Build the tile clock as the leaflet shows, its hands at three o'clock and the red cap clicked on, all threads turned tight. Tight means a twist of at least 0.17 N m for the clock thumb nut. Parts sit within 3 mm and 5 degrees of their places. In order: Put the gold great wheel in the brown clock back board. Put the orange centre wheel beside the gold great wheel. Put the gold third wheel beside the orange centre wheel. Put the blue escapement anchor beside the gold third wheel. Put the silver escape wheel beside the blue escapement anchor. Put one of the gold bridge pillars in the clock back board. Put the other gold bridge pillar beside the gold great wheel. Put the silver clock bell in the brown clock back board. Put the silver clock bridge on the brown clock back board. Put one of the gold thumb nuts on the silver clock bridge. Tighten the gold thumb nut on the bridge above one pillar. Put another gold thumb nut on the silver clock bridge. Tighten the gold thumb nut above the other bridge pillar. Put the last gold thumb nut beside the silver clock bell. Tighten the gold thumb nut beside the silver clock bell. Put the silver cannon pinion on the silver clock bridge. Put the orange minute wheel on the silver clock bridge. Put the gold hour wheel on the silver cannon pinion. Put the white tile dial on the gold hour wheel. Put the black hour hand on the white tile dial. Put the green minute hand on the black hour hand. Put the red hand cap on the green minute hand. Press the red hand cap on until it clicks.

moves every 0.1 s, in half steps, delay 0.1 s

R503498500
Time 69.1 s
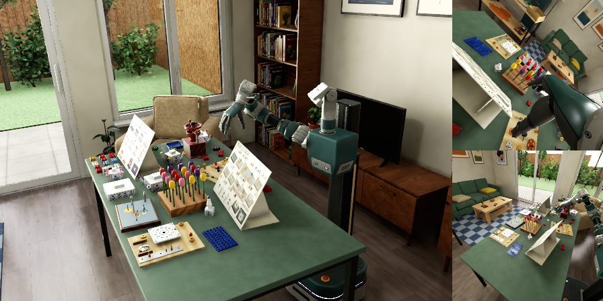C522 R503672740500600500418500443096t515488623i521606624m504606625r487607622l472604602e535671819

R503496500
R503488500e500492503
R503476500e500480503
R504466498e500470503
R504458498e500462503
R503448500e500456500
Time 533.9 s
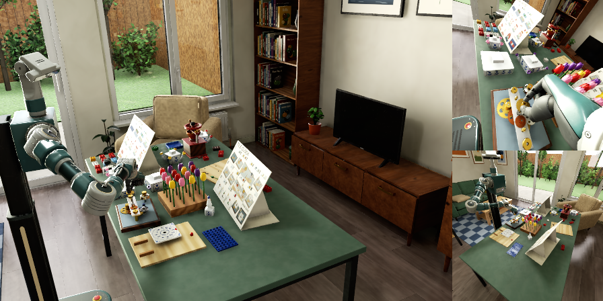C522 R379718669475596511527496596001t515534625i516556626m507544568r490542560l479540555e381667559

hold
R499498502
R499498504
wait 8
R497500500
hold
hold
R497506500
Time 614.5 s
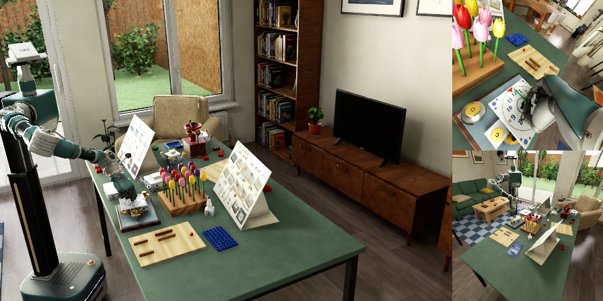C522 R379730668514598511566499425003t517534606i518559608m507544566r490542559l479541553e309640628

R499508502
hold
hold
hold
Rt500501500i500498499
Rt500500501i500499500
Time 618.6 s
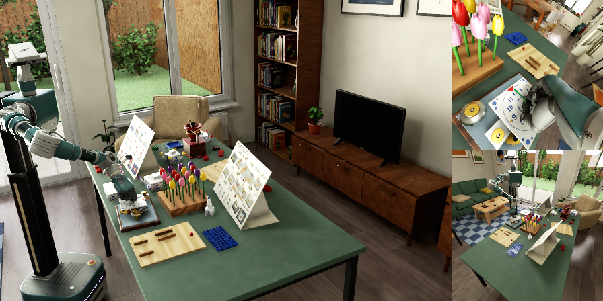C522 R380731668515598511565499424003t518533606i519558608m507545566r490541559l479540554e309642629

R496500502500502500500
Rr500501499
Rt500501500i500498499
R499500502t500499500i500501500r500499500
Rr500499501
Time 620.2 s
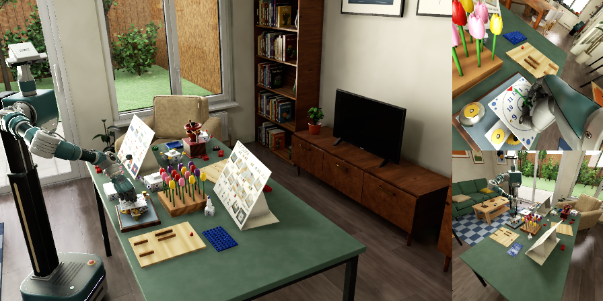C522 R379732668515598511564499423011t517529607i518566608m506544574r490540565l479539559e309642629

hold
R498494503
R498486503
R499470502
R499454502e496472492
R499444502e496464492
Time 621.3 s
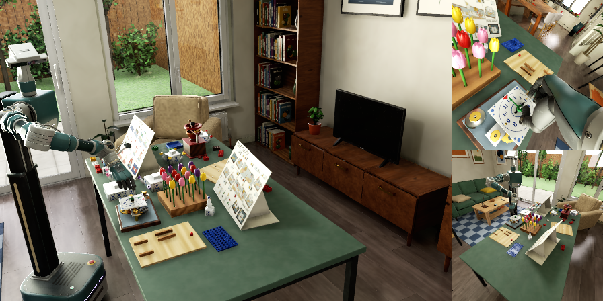C522 R379716668515598511564499423011t517529607i518566608m506544574r490540566l479539559e307633626

hold
hold
B501498501
B504493502
B508485504
B513477507
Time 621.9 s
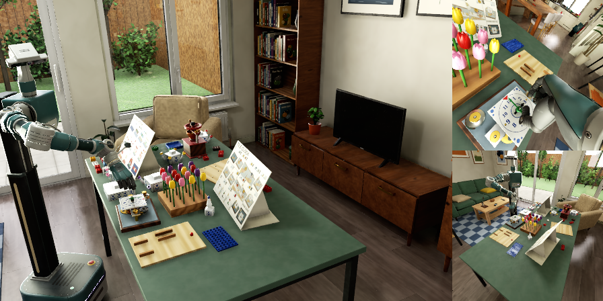C522 R380716668515598511564499423011t517529607i518566608m506544574r490540566l479539559e308633625

B517471509
B520465511
B522460512
B525455514
B527452515
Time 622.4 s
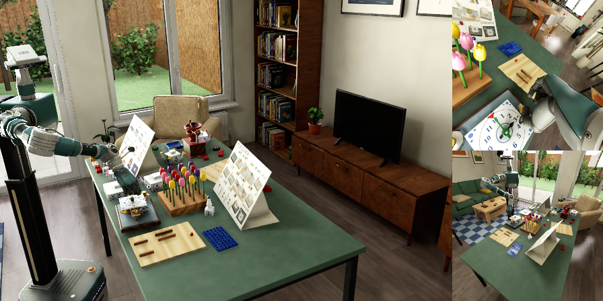C522 R389716653514598511567499425011t517529607i518566608m506544574r490540566l479539559e317633611

B529449515
B529447516
B530446517
B530447517
B530448516
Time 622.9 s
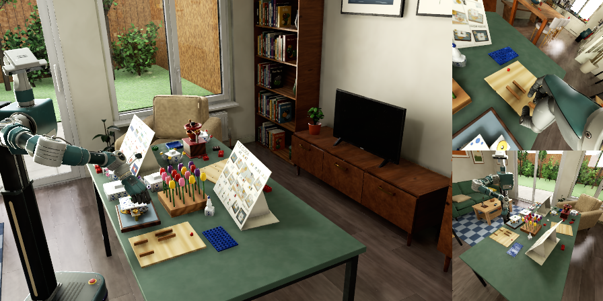C522 R403716633514598512571499429011t517529607i518566608m506544574r490540566l479539559e334633586

B529449515
B527452515
B525455514
B522460513
R498498503498500499500 B519465511
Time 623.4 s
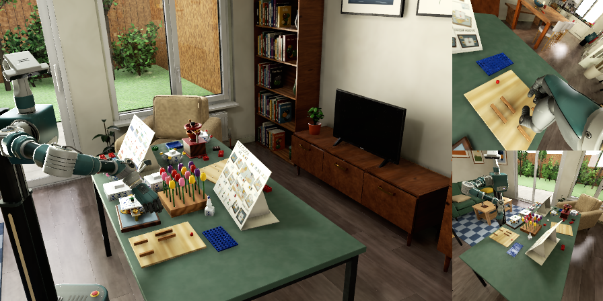C522 R418716614513598513575499433011t517529607i518566608m506544574r490540566l479539559e352633564

R498498503 B516472509
B513478506
B509485504
B504492502
hold
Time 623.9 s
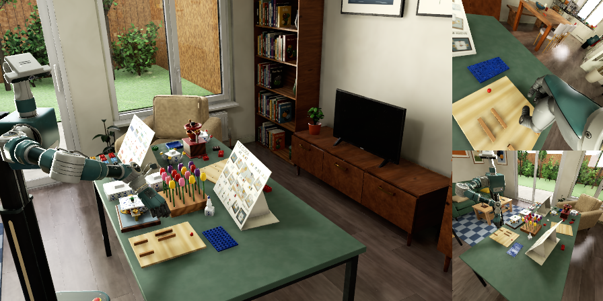C522 R426716606513598513576499435011t517529607i518566608m506544574r490540566l479539559e362633552

hold
hold
hold
hold
hold
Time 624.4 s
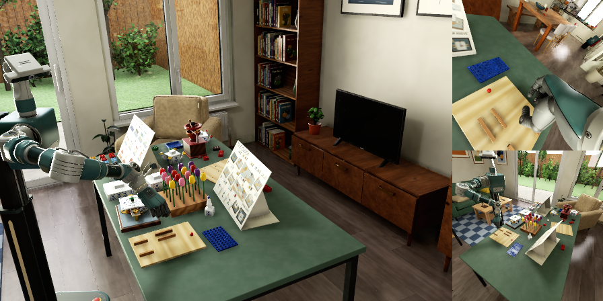C522 R426716606513598513576498435011t517529607i518566608m506544574r490540566l479539559e362633552

hold
hold
R505498506t500498500i499502500
R516498511500498500500
R534500521500496500500
R550500530500494500500
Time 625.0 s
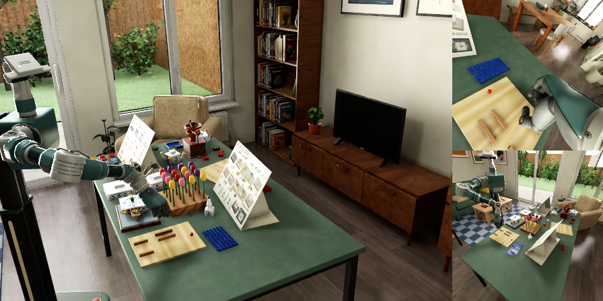C522 R427716606513598513577498436013t517527607i517567608m506544574r490540566l479539559e363633553

R567498540499494502500e532502552
R578502545499492502500
R577516546500492500500
R566540538500494500500
R537566523500496500500e518550551
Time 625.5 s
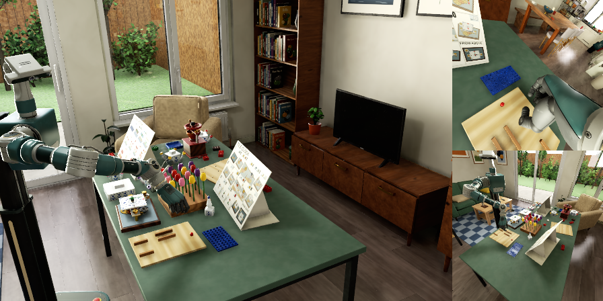C522 R445718616510599513580500440014t517527607i517568608m506544574r490540566l479539559e371636566

R511586508e508552537
R497584500501500498500
R497570500
R496548502
R496530502
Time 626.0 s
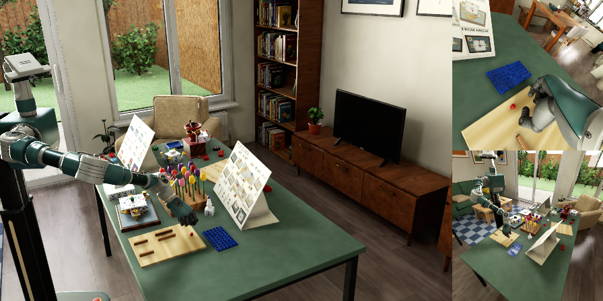C522 R450737619510599514581500442014t517527607i517568608m506544574r490540566l479539559e373648575

hold
hold
R497498500
hold
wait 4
R499508504
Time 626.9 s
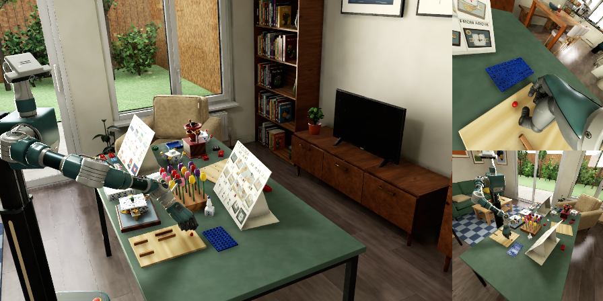C522 R450741618510598514581500442014t517527607i517568608m506544574r490540566l479539559e373651576

R501518508
R505536513
R507548517e504534544
R506548516
R505534513
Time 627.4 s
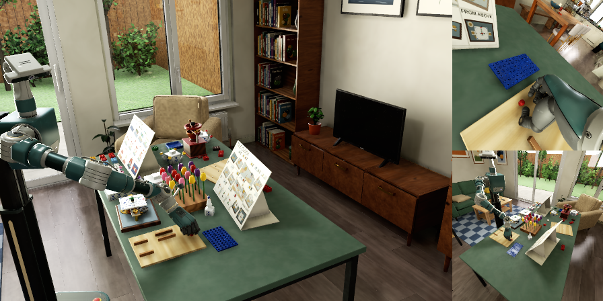C522 R452749621510599514581500442014t517527607i517568608m506544574r490540566l479539559e373656581

R503522507
R499516504
hold
hold
R497504500
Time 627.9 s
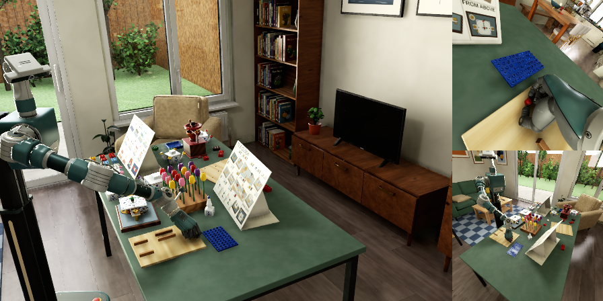C522 R453753622510598514581500442014t517527606i517567608m506544574r490540566l479539559e373661586

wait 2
R496500502
R496498502t500503500i500497500
Rt500505500i500495500
R496498502
Ri500495500
Ri500495500
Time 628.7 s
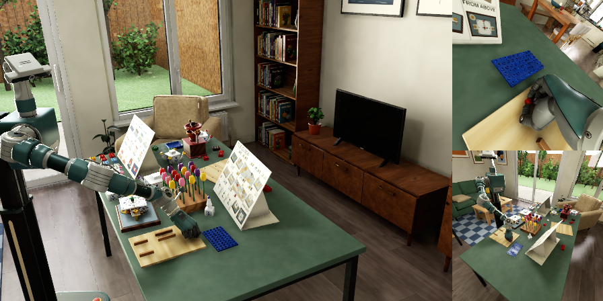C522 R453753622510598514581500442007t517531606i518563608m506543574r490540566l479539559e373660586

Rt500501500i500495500
Rt500502500i500495500
Rt500503500i500495500
Rt500500499i500499499
Rt501502498i501498498m500500497r500500498l500501498
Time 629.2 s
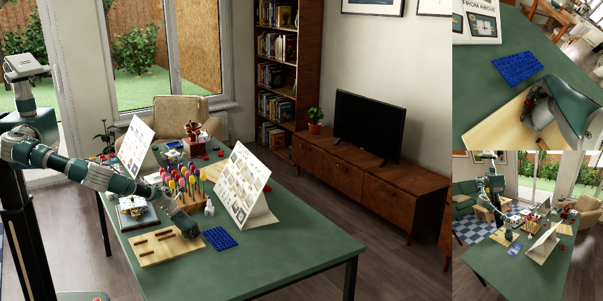C522 R453753622510598514581500442003t517533607i518558609m506543574r490540566l479539559e373660586

Rr500500497l501500497
Rt501503499i501496499m500500497l501500497
Rm500500497r500500497l501500498
Rm501500497r500500497l500501498
Rt500502499m501500497
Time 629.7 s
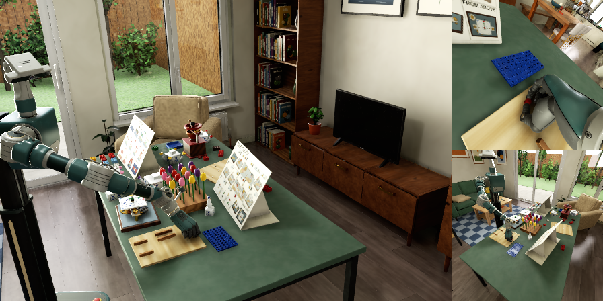C522 R453753622510598514581500442003t518533606i519558608m506544569r490540562l479539556e373660586

R499496502
R499488502m500501498r500501499l500501499
R497476500
R497452500
R497430500e509454477
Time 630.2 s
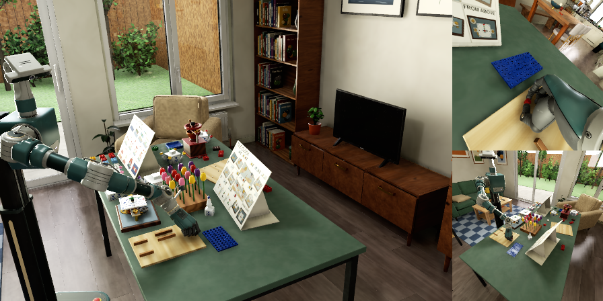C522 R452750622510598514581500442003t518533606i519558608m507544566r490541560l479541554e373659585

R494410505500498500500e509440472
R485400511e504434466
R468400522500496500500e501436467
R447414534499492502500
R426438546499490502500
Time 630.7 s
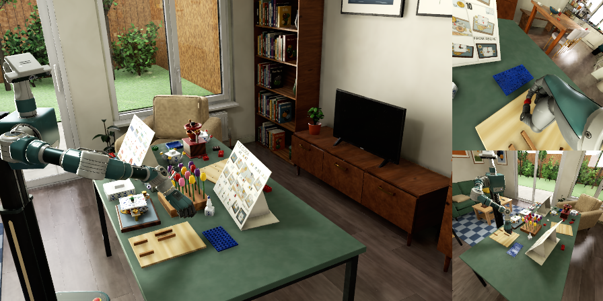C522 R448727625510598514583500444003t518533606i519558608m507545566r490541560l479541554e374644576

R413462554500488500500
R407482560500486500500e499486494
R404494560499486502500e503494507
R403500562499488502500e506498516
R406500561500488500500e507504522
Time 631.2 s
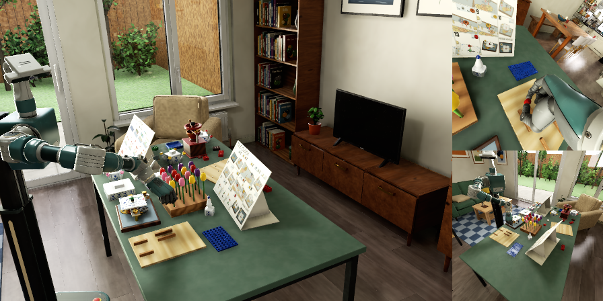C522 R426720639508599515588499453003t518533606i519558608m507545566r490541560l479541554e374637573

R404502560500488500500e507508525
R404500560499486502500e509510533
R404500560499486502500e511506537
R404500560499486502500e511510544
R404498560500488500500
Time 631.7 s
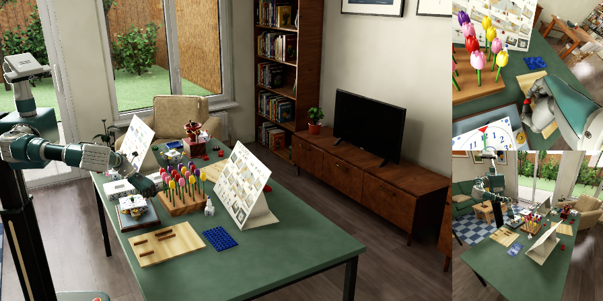C522 R401720655507599515593499464003t518533606i519558608m507545566r490541560l479541554e376639581

R406500559500488500500e503546541
R417502552500488500500
R431506542499490502500
R456512528
R478518514
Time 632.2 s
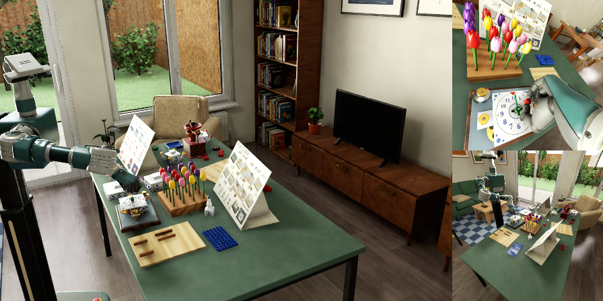C522 R381721668505599515596499473003t518533606i519558608m507545566r490541560l479541554e377647592

R495512504
hold
R499500502
Ri500496497r499501499
hold
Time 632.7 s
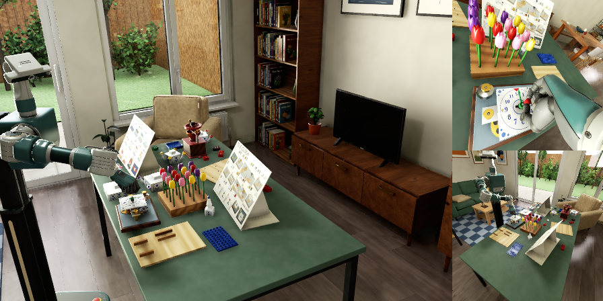C522 R380723669505599515596499473003t518533606i519558608m507545566r490541560l479541554e377649594

hold
hold
hold
R499506502
R500512503503498500500
R502518501
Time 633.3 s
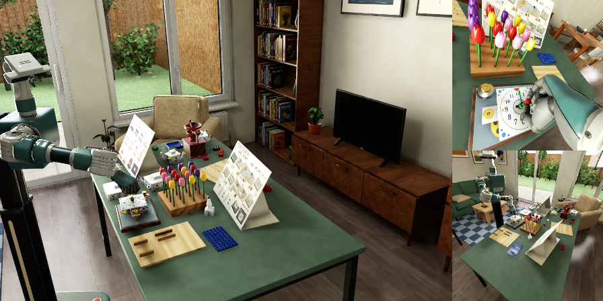C522 R380724669505599515596499473003t518533606i518558608m507545566r490542559l478541554e377650594

R502520501e494524491
R500520500e491532492
R499516502e491530492
R499508502
hold
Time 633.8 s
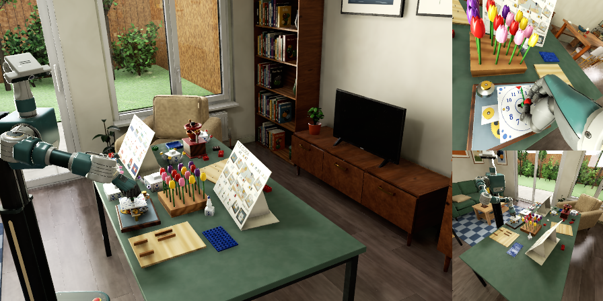C522 R380728668505599516597500474003t518533606i518558608m507545566r490542559l478541554e376655593

hold
R499502502
R499504502
R499504502
hold
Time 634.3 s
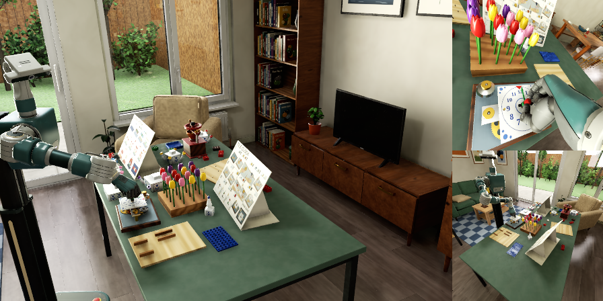C522 R380729669505599516597500474003t518533606i518558607m507545566r490542559l478541554e375656592

hold
Rt499501500i500497499
Rt500501500i500499500
Rt500499500i500501500
hold
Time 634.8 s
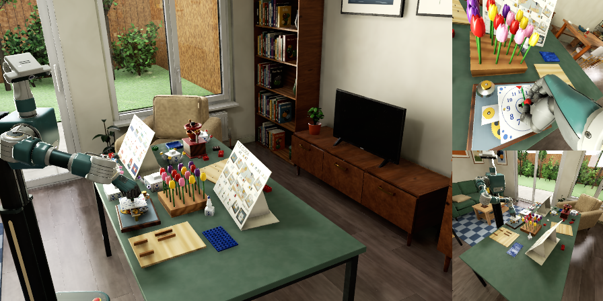C522 R380729669505599516597500474003t518533607i518558608m507545566r490542559l478541554e375656592

Rt500498500i500502499
Rt500497501i499503500
Rt500495501i499504500
Rt500496499
R496500502t500499499i500503500m500499504r500499503l500499502
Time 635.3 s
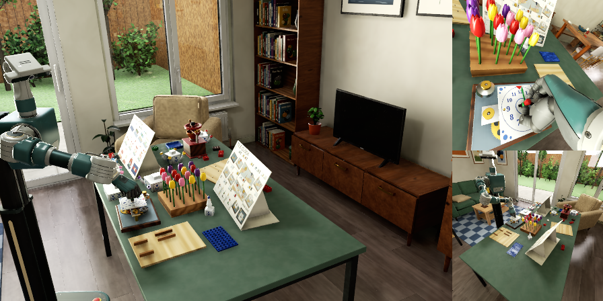C522 R381729669505599516597500474010t518528607i518563608m507545566r490542559l478541554e375656592

Rm500499505r500499504l501498503
Rm500500506r500499505
Rr500499503l501499503
Rm500500503r500500502l500500502
Rr500500502
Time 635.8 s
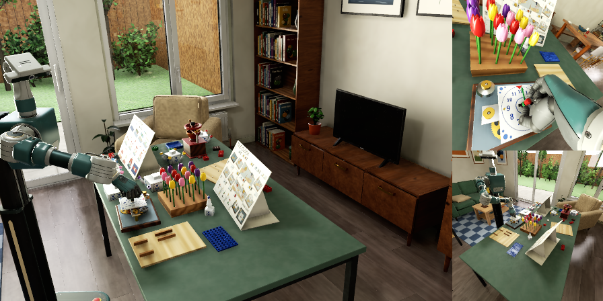C522 R380729669505599516597500474011t518528606i518565608m507544573r490540564l479538558e375656592

Rl500500501
R499498502
R499488502l500500501
R499474502
R494456505497500500500
R489444509492500501500e509468518
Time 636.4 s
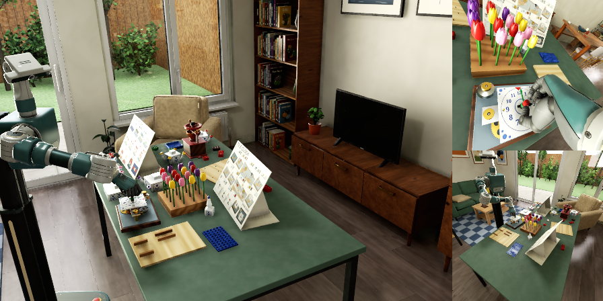C522 R380726669505599516597500474011t518528606i518565608m507544574r490540566l478539559e375655592

R483458517482500505500e509474543
R477482523477500506500e506488558
R478496521479500505500e502496553
R485498514488500504500
R491498506493500503500
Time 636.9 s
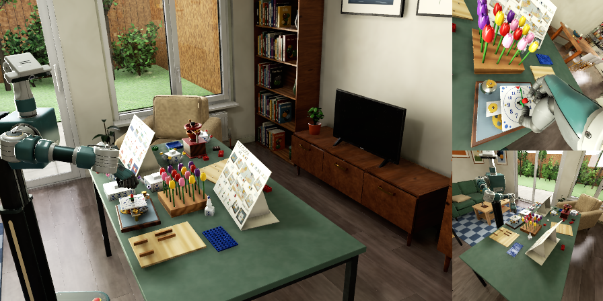C522 R376719672501600502597500474011t518528606i518565608m507544574r490540566l478539559e377651602

hold
hold
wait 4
Rt503502501i499504502m499500501
Rt523513503i499517510m499499515r500499505l501500501
Rt541531496i501550507m497529545r499509534l500500514
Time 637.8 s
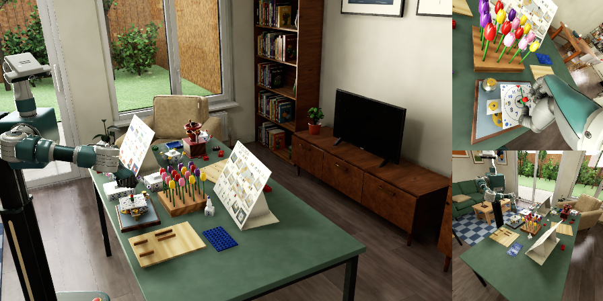C522 R375718672500600500596500474011t520529607i517568609m506543575r490540566l478539560e377650604

Rt543547482i503567490m498581543r494551553l492523541
Rt522555470i507551483m499601512r493595530l483565536
Rt497548469i508522486m501573485r494587499l479576511
Rt486529480i507509492l488555487
Rt489510494i503498502m500506495r500513490l497521487
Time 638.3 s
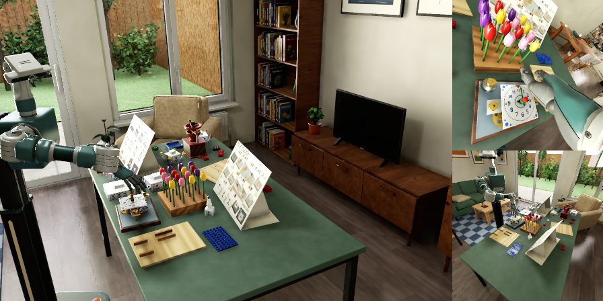C522 R375718672500600500596500474028t565598576i524638602m504645610r483633609l460607598e377650604

Rt497496507i499457519m500481511r501493505l500504497
R499500502t499482517i495412503m500425514r503446517l503478513
Rt490472523i495413459m501398476r506406490l513436507
Rt479470519i497452445m501424442r506416449l518423473
Rt482479513r503458443l512449452
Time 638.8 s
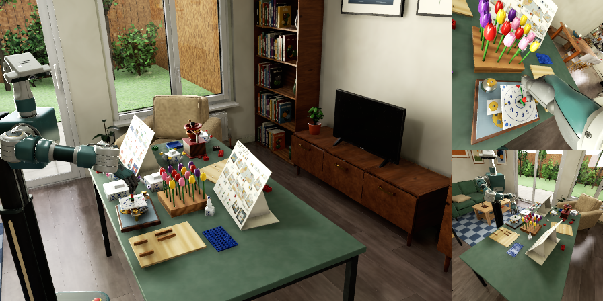C522 R375719672500600500596500474000t551581595i521543585m505551605r489557609l469569603e377650604

Rt488490504r501493468l507486461
Rt497496501i500500497m500500493l503500487
Rt498498500r500501495l501501495
R499504502t499499500
R499512502
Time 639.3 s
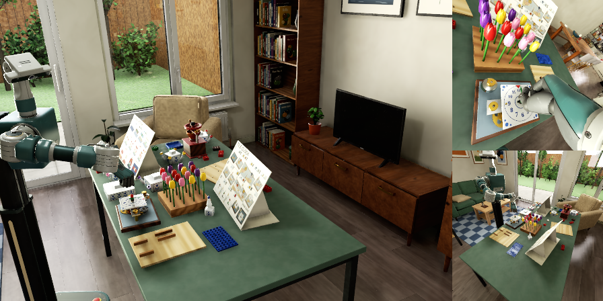C522 R375719672500600500596500474000t535566602i521542564m505540564r490537561l478537556e377650604

R497524500r500501499
R498536499
R498540499
R500532500
R499524502
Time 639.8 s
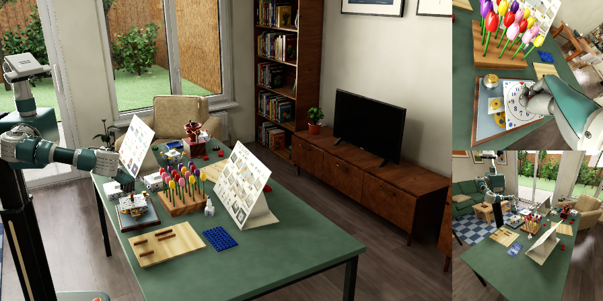C522 R375726672500600500597500474000t535565602i521542564m505540564r490538559l478538555e376655604

R499518502
R496514502
R497508500e500500503
R497506500e500498503
hold
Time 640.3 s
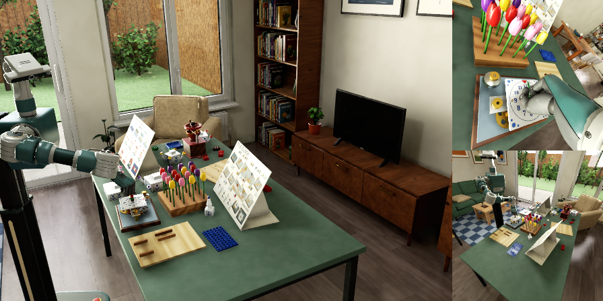C522 R376730672500600500596500474000t535565602i521542564m505540564r490538559l478538555e376657605

Rm500501500
hold
hold
R494510501m500500501
R494514501
R492518501
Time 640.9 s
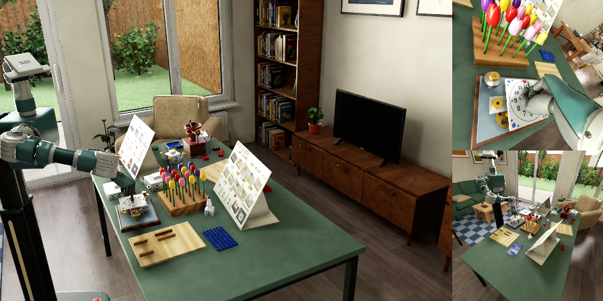C522 R376730672501600500596499474000t535565602i521542564m505540563r490538559l478538555e376657605

R493524503
R491526503
R491530503
Rm500501501
R491532503501500506500
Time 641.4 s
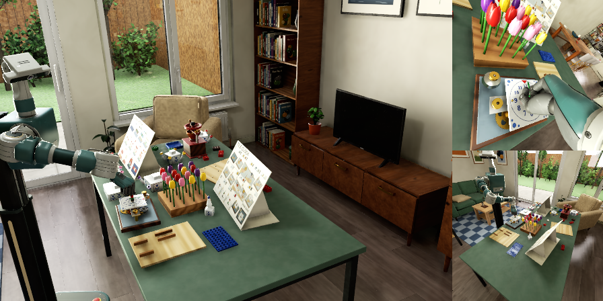C522 R376730672503600499596497473000t535565602i521542564m505540564r490538559l478538555e375657606

hold
hold
R492528501
R492522501
R494516501m500501501
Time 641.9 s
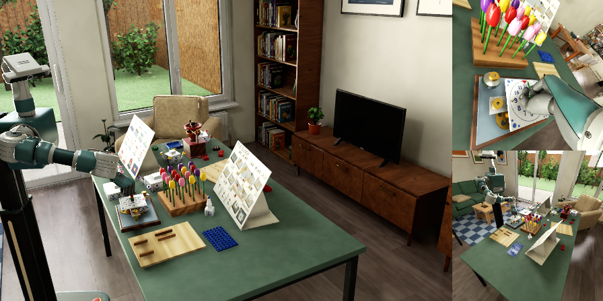C522 R375730672503600499596497473000t535565602i521542564m506540564r490538559l478538555e375658606

R496510499
R497506500m500501501
R497504500
hold
hold
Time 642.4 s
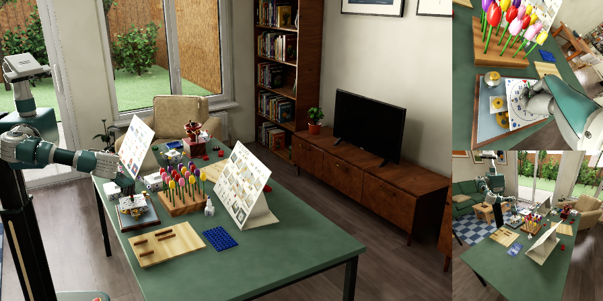C522 R375730672501600499596499474000t535565602i521542564m506541564r490538559l478538555e375657605

R498492499e503488500
R500478497502500501500
R502456490506500499500
R503442478509500497500m500499499
R509448460518500495500
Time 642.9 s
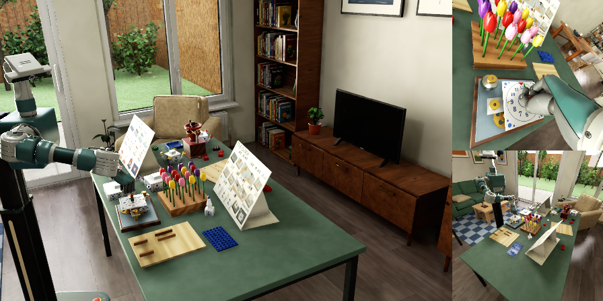C522 R376724671501600502596499473000t535565602i521542564m506541565r490538559l478538555e376654603

R510468446522500496500e496478407
R510484451519500497500e493482419
R504492469512500496500
R501496488
hold
